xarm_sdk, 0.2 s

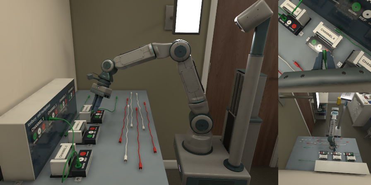R 606 51 135, 31 34 -89, 74 -67 0, 11. Base. Camera 344 945 530, 4 -95 -32, -100 -5 2
arm.set_servo_cartesian([605.7, 50.7, 135.1, 180.0, -27.3, 48.2])
arm.set_gripper_position(82)
base.move(0.0, 0.0, 0.0)

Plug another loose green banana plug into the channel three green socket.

arm.set_servo_cartesian([625.0, 57.7, 147.0, 179.6, -27.6, 38.9])
arm.set_gripper_position(0)
base.move(0.2, 0.0, 0.0)
